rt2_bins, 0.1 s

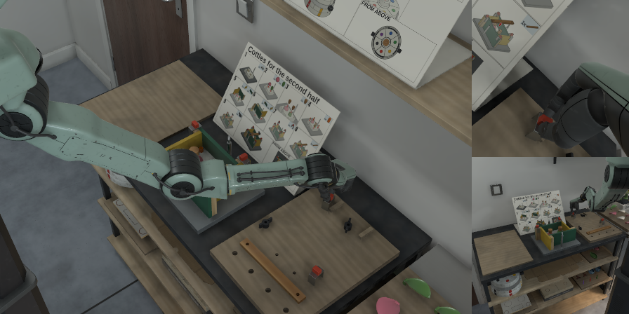R 712 -392 79, 3 0 -100, 100 2 3, 1, tips 20 40 148, 22 68 150, 8 54 75, -13 52 68. Camera -315 -942 1434, 51 46 -73, 67 -75 0

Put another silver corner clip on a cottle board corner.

0 128 128 132 128 128 128 254 128 128 128 128 128 128 128 128 128 128 128 128
